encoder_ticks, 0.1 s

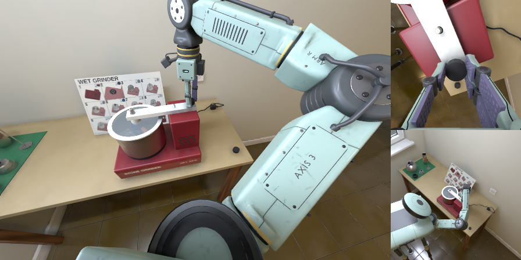R joints 49 120 -70 102 125 -101 155, 640 88 1071, 0 0 -100, 100 -5 0, 30. Torso joints 617. Base. Head 8 47. Camera 234 11 1346, 68 9 -73, 14 -99 0
2604,3417,1255,3205,3468,899,3810,30,617,0,0,2048,2138,2583

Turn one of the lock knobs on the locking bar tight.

2603,3418,1254,3203,3468,899,3810,18,617,0,0,2048,2140,2582
